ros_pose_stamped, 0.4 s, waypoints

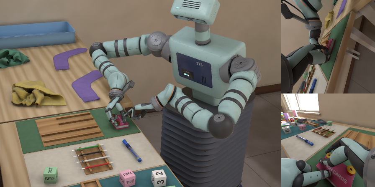R 500 -94 29, 6 70 -71, 100 -8 0, 13, tips 16 20 105, 13 55 106, 5 37 62. L 437 -63 11, 36 -7 -93, -54 80 -27, 0, tips 28 -65 79, 25 -94 101, 5 -34 53. Base. Camera 1491 948 868, -66 -61 -44, -70 72 4
right_pose: {position: {x: 0.4998, y: -0.0936, z: 0.0293}, orientation: {x: -0.680, y: -0.626, z: -0.283, w: 0.257}}
right_gripper: {position: 0.0133}
right_thumb: {thumb_x: 0.0162, thumb_y: 0.0200, thumb_z: 0.1046}
right_index: {index_x: 0.0125, index_y: 0.0548, index_z: 0.1055}
right_middle: {middle_x: 0.0048, middle_y: 0.0370, middle_z: 0.0624}
left_pose: {position: {x: 0.4370, y: -0.0633, z: 0.0112}, orientation: {x: -0.302, y: 0.935, z: -0.091, w: 0.163}}
left_gripper: {position: 0.0000}
left_thumb: {thumb_x: 0.0276, thumb_y: -0.0653, thumb_z: 0.0795}
left_index: {index_x: 0.0246, index_y: -0.0941, index_z: 0.1014}
left_middle: {middle_x: 0.0046, middle_y: -0.0342, middle_z: 0.0535}
base: {forward: 0.0000, left: 0.0000, turn_left: 0.000}

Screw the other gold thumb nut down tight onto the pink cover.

right_pose: {position: {x: 0.5012, y: -0.0946, z: 0.0283}, orientation: {x: -0.680, y: -0.625, z: -0.283, w: 0.258}}
right_gripper: {position: 0.0213}
right_thumb: {thumb_x: 0.0132, thumb_y: 0.0170, thumb_z: 0.1046}
right_index: {index_x: 0.0115, index_y: 0.0626, index_z: 0.1053}
right_middle: {middle_x: 0.0048, middle_y: 0.0369, middle_z: 0.0624}
left_pose: {position: {x: 0.4376, y: -0.0605, z: -0.0007}, orientation: {x: -0.299, y: 0.939, z: -0.066, w: 0.157}}
left_thumb: {thumb_x: 0.0277, thumb_y: -0.0652, thumb_z: 0.0801}
left_index: {index_x: 0.0226, index_y: -0.0611, index_z: 0.1054}
left_middle: {middle_x: 0.0046, middle_y: -0.0342, middle_z: 0.0534}
base: {forward: 0.0001, left: 0.0000, turn_left: 0.000}
